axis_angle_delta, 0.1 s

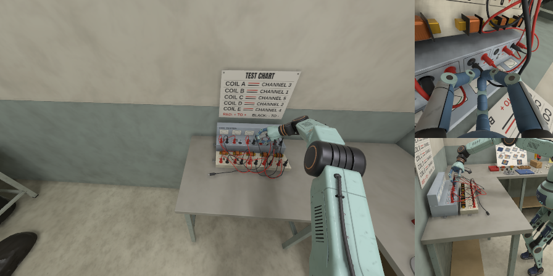R 720 -49 125, 35 65 -67, 30 60 74, 4, tips 0 -16 146, 7 -1 142, -7 -1 142. Base. Camera 56 215 691, 75 5 -66, 6 -100 0

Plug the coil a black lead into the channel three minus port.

position: 0.0 0.0 -0.6; rotation: 0.68 -0.73 -0.06 0.2; gripper: 0.6; thumb: 0.0 0.1 0.0; index: -1.5 -0.3 -1.0; middle: 1.4 -0.3 -0.9
base: 0.0 0.0 0.0
